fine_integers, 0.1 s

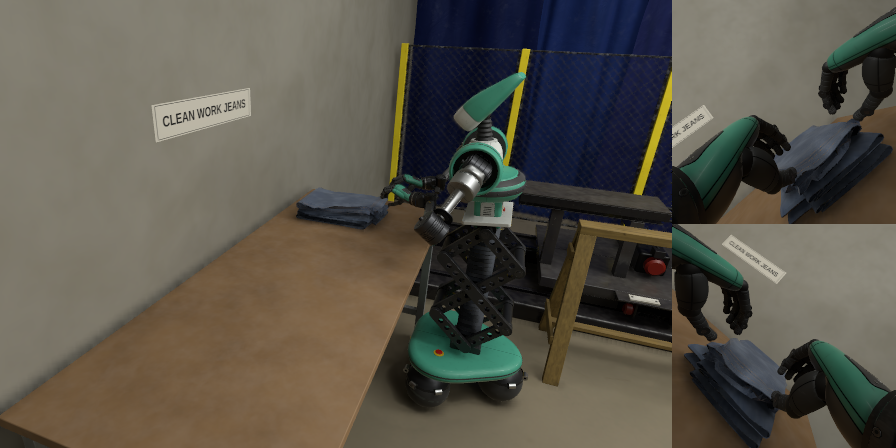R 415 -96 928, 71 24 -66, 61 27 75, 26, tips 15 26 124, 21 67 126, 4 67 126, -13 68 122, -28 70 109. L 410 36 932, 72 -21 -66, -61 24 -75, 26, tips 15 -26 124, 21 -67 125, 4 -68 126, -12 -67 122, -28 -70 109. Base. Camera -58 1935 1620, 32 -86 -39, -93 -37 4
41457,-9556,92774,13818,20630,8842,2578,1488,2649,12407,2071,6743,12560,392,6710,12556,-1262,6770,12162,-2759,6970,10914,40986,3647,93178,-14228,20149,-8713,2596,1452,-2630,12430,2131,-6691,12529,423,-6762,12551,-1221,-6738,12183,-2776,-6964,10923,0,0,0

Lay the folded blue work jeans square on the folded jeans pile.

41426,-9512,95016,13819,20641,8846,2609,1471,2655,12409,2073,6734,12560,390,6700,12552,-1259,6771,12158,-2751,6976,10912,40986,3644,95359,-14240,20145,-8713,2602,1470,-2640,12431,2134,-6697,12528,442,-6860,12468,-1218,-6744,12180,-2773,-6981,10924,8,7,1
